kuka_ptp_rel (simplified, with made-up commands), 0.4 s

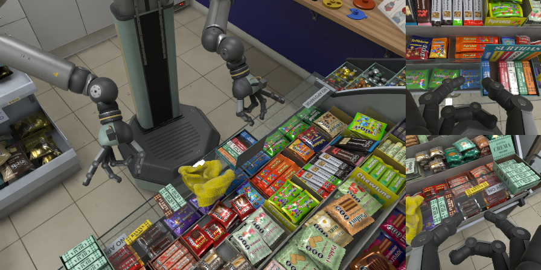R joints 15 65 -75 118 39 -52 151, 480 -328 107, 76 -14 -63, -19 -98 0, 33, tips 0 -26 144, 23 104 128, 0 25 147, -23 -22 97. L joints -10 7 -38 110 53 -55 79, 481 118 83, 64 7 -77, 10 -100 -1, 27, tips 0 23 145, 23 -104 128, 0 -21 147, -23 22 98. Torso joints 798. Base. Camera 935 -373 845, -51 32 -80, 51 86 2

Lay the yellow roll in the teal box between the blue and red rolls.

R: PTP_REL {A1 4.22, A2 -12.72, A3 -2.28, A4 -6.82, A5 20.24, A6 -13.99, A7 -11.54}
R: GRIP(32.8)
L: PTP_REL {A1 -11.14, A2 12.02, A3 16.72, A4 9.16, A5 -32.61, A6 4.74, A7 21.49}
L: GRIP(27.0)
SET_torso({t1 -2.0})
